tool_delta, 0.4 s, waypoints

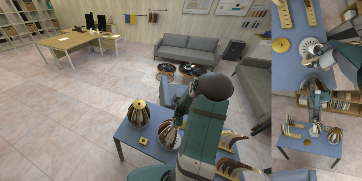R 308 739 474, -11 80 59, 15 60 -78, 4, tips 15 32 124, 15 61 125, 5 40 64. Base. Camera 1820, 0 66 75, 100 0 0

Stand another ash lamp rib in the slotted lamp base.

R500498508500500500496t501511497i502488496m500500500
